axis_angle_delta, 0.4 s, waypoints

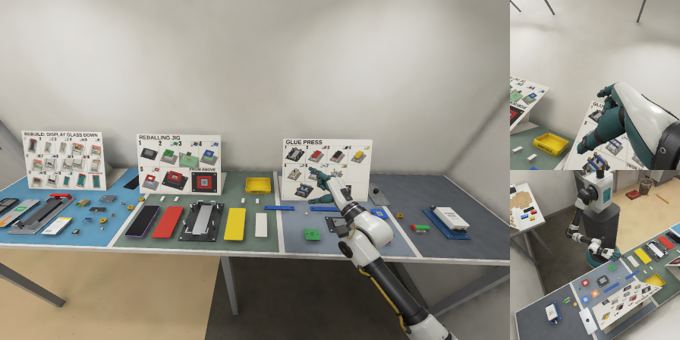R 526 -296 236, 79 41 -45, 52 -8 85, 72, tips 15 -12 123, 15 105 124, 6 44 75, -10 40 66, -22 39 60. Base. Camera 90 -20 657, 79 -14 -60, -17 -99 0

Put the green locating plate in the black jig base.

position: 2.1 -0.2 -3.1; rotation: -0.03 0.99 -0.10 24.3; gripper: 7.2; thumb: 0.0 0.0 0.0; index: 0.0 0.0 0.1; middle: 0.0 0.0 0.1; ring: 0.0 0.0 0.0; little: 0.0 0.0 0.0
base: 0.0 0.0 0.0
